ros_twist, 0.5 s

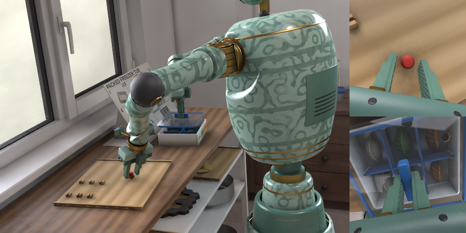R 497 41 103, 1 0 -100, 55 -83 1, 13. L 335 438 33, 42 -3 -91, -8 -100 -1, 34. Base. Camera -992 1359 740, 72 -62 -31, -67 -74 -9

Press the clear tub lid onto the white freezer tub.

right_twist: {linear: {x: -0.001, y: 0.002, z: -0.024}, angular: {x: 0.00, y: 0.00, z: 0.00}}
right_gripper: {position: 0.000}
left_twist: {linear: {x: 0.000, y: 0.000, z: 0.000}, angular: {x: 0.00, y: 0.00, z: 0.00}}
left_gripper: {position: 0.034}
cmd_vel: {linear: {x: 0.000, y: 0.000}, angular: {z: 0.000}}
